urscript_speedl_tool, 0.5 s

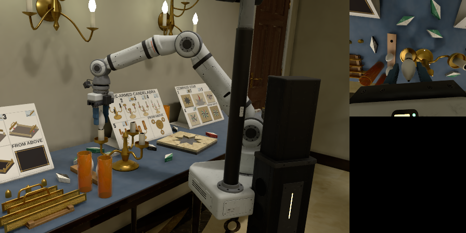R -298 337 1280, -1 100 0, 50 0 87, 44. Base. Camera 1333, 1 23 97, 100 -4 0

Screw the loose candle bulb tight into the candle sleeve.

speedl(in_tool([0.000, -0.001, 0.000, 0.00, 0.00, -0.01]), a=5)
rq_move(185)
set_base([0.000, 0.000, 0.000])
